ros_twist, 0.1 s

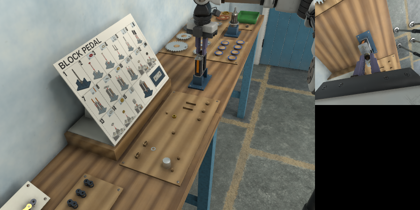R 667 -328 145, 0 0 -100, -99 16 0, 16. Camera 354 623 643, 39 -69 -61, -89 -45 -7

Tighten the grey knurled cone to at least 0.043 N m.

twist: {linear: {x: 0.000, y: 0.000, z: 0.000}, angular: {x: -0.01, y: -0.04, z: -0.74}}
gripper: {position: 0.010}
